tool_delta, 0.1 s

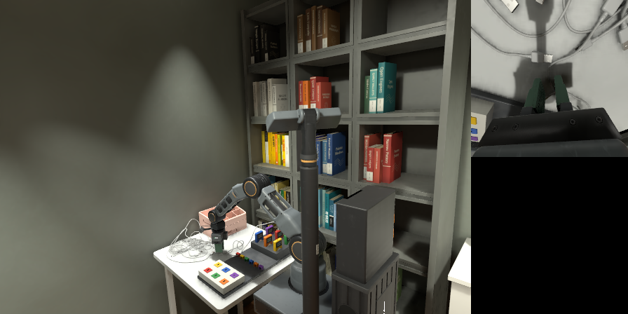R -130 730 1313, 0 100 0, 18 0 98, 20. Base. Camera 762, -1 18 98, 100 6 0

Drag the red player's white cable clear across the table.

R500499518 B500500500
